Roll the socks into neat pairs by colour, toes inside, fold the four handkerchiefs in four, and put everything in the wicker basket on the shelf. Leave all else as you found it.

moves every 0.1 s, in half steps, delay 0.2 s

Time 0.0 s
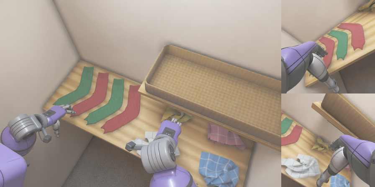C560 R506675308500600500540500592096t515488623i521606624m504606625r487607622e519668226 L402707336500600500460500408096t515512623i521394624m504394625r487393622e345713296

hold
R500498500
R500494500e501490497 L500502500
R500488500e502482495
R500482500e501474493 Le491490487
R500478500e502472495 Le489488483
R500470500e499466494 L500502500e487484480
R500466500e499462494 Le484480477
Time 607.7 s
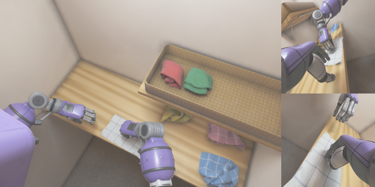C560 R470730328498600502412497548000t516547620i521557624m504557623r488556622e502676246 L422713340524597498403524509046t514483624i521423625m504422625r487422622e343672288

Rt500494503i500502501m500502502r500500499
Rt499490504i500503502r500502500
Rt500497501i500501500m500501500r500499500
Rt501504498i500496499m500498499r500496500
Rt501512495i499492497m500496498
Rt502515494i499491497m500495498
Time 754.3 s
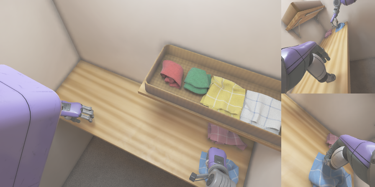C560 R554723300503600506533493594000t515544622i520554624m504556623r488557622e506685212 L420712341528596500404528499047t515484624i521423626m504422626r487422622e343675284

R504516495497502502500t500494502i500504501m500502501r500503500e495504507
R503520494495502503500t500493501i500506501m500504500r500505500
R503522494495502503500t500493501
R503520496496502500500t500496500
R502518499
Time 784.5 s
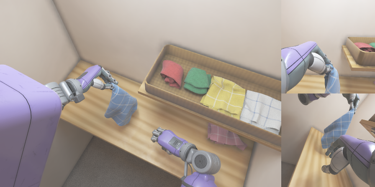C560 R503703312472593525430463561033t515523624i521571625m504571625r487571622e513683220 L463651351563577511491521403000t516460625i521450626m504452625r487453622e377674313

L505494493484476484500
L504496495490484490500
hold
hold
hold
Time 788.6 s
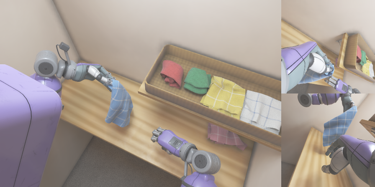C560 R503703312472593525430463561033t515523624i521571625m504571625r487571622e513683220 L463650350584524451476435428000t516460625i521449626m504452625r487453622e389677311

hold
hold
hold
hold
hold
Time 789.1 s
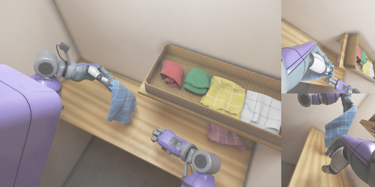C560 R503703312472593525430463561033t515523624i521571625m504571625r487571622e513683220 L463650350584524451476436427000t516460625i521449626m504452625r487453622e389677311

hold
hold
hold
hold
hold
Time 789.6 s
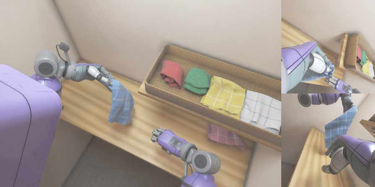C560 R503703312472593525430463561033t515523624i521571625m504571625r487571622e513683220 L463650350584524451476436427000t516460625i521449626m504452625r487453622e389677311

hold
hold
hold
hold
hold
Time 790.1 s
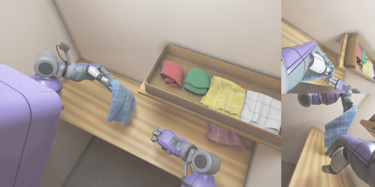C560 R503703312472593525430463561033t515523624i521571625m504571625r487571622e513683220 L463650350584524451476436427000t516460625i521449626m504452625r487453622e389677311

hold
hold
hold
hold
hold
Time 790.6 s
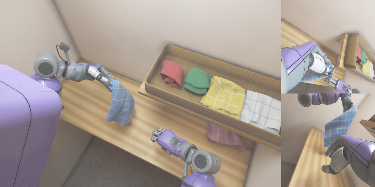C560 R503703312472593525430463561033t515523624i521571625m504571625r487571622e513683220 L463650350584524451476436427000t516460625i521449626m504452625r487453622e389677311

hold
hold
hold
hold
hold
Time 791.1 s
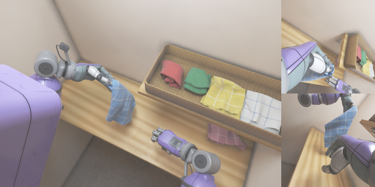C560 R503703312472593525430463561033t515523624i521571625m504571625r487571622e513683220 L463650350584524451476436427000t516460625i521449626m504452625r487453622e389677311

hold
hold
hold
hold
hold
hold
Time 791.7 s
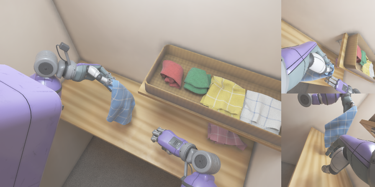C560 R503703312472593525430463561033t515523624i521571625m504571625r487571622e513683220 L463650350584524451476436427000t516460625i521449626m504452625r487453622e389677311

hold
L500502500487496498500
L498504501473492497500e490500499
L498506501466490496500e480498502
L497506504467488498500
L498506501466488496500
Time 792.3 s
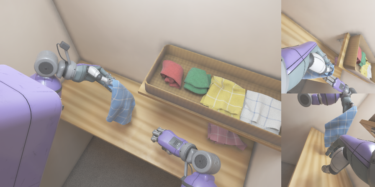C560 R503703312472593525430463561033t515523624i521571625m504571625r487571622e513683220 L463650350586516452478426436000t516460625i521449626m504452625r487453622e387677311

L500504500466488496500e492502498
L500504500466490496500e480498502
L498504501467490498500
L497504502469488497500
L498504501467488498500
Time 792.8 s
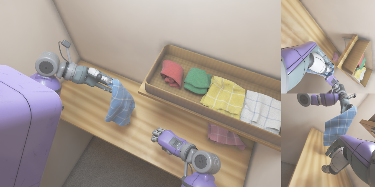C560 R503703312472593525430463561033t515523624i521571625m504571625r487571622e513683220 L463651351591501458481412457000t516460625i521449626m504452625r487453622e386677310

L499504498466490496500
L499504498466490496500
L497504499466488496500
L500504500467488498500e493504492
L500504500469490497500e482502496
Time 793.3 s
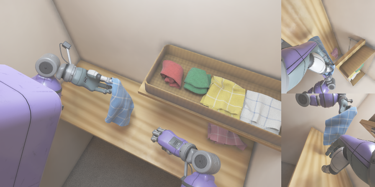C560 R503703312472593525430463561033t515523624i521571625m504571625r487571622e513683220 L463651351595486471481403485000t516460625i521449626m504452625r487453622e387679307

L498502501470490496500
L497502499480494497500
L499500498493498499500
hold
hold
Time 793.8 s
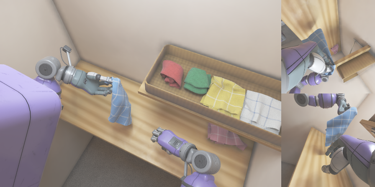C560 R503703312472593525430463561033t515523624i521571625m504571625r487571622e513683220 L462652352596479481480402504000t516460625i521449626m504452625r487453622e386680306

hold
hold
hold
hold
hold
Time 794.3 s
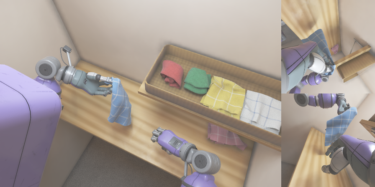C560 R503703312472593525430463561033t515523624i521571625m504571625r487571622e513683220 L462652352596480481480402504000t516460625i521449626m504452625r487453622e386680306

hold
hold
hold
hold
hold
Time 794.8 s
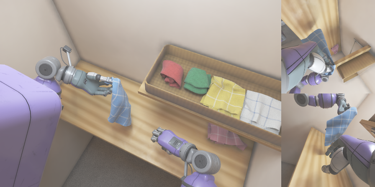C560 R503703312472593525430463561033t515523624i521571625m504571625r487571622e513683220 L463652352596480481480402504000t516460625i521449626m504452625r487453622e386680306

hold
R500502500497508511500 L503504498500494500500
R499504498496516521500 L505510497498488501500
R499506498493520525500 L506512494498484501500
R502504499493520525500 L506510494500484500500
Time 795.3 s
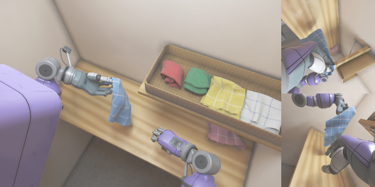C560 R503703312469592524434461564033t515523624i521571625m504571625r487571622e512683220 L463652352596480483480402503000t516460625i521449626m504452625r487453622e386680306

R499504498491522525500 L506510494500484500500
R499504498491522525500 L505512497500484500500
R499506498491520525500 L505510497500484500500
R500506500494520526500 L506512494501484502500
R499506498494520526500 L506510494501484502500e491510480
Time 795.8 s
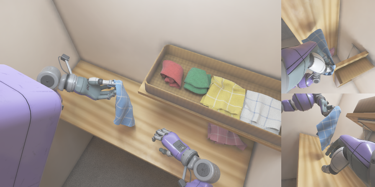C560 R502704311453585526457453577033t515523624i521571625m504571625r487571622e507685217 L464655351598480497480402501000t516460625i521450626m504452625r487453622e386684299

R500506496491520525500 L504510495498484501500e485508481
R498504497491520525500 L505512497498484501500e483506482
R499504498493520525500 L506510494500484500500e487506482
R499506498493520525500 L506512494500484500500
R499506498491520525500m500499500e466510492 L506510494500486500500
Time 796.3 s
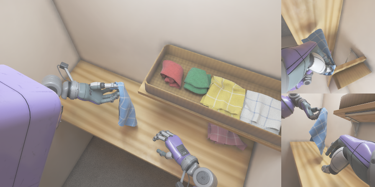C560 R501705311439573531485452586033t515523624i521571625m504571625r487571622e500688214 L466658350597481512481402498000t516460625i521450626m504452625r487453622e383687293

R499504498491520525500 L507510496500486500500e500508479
R498506497491522525500 L507512496498484501500e495506482
R496506497493522525500 L507512496498484501500e491506484
R498506497494520526500 L506510494501484502500e493504483
R498506497492520527500e480500481 L506510494501484502500e500506479
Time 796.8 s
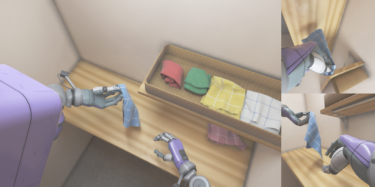C560 R501706311430561538512458590033t515523624i521571625m504570625r487571622e492690211 L468661350595481526482402496000t516460625i521450626m504452625r487453622e382689288

R498506497491520525500e491496471 L506510494500484500500
R496506497493520525500 L507512496500484500500
R496506497493520525500t500501500r500499500e484498475 L507510496500484500500
R496506497491520525500i500499500 L507512496498484501500
R498506497491520525500e487496473 L507510496498484501500
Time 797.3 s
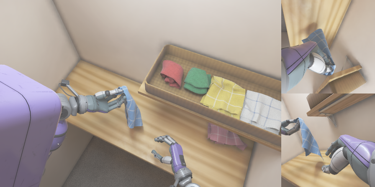C560 R500707310425546548537469588033t515523624i521571625m504570625r487571622e487690206 L469664349590482539483402493000t516460625i521450626m504452625r487453622e384690281

R498506497493522525500e489494472 L508512493501484502500
R495506496493522525500 L506510494500484500500
R495506496492520527500e488494475 L507510496500484500500
R496506497492520527500e496494472 L507510496500484500500
R496506497491520525500 L509512495501484502500
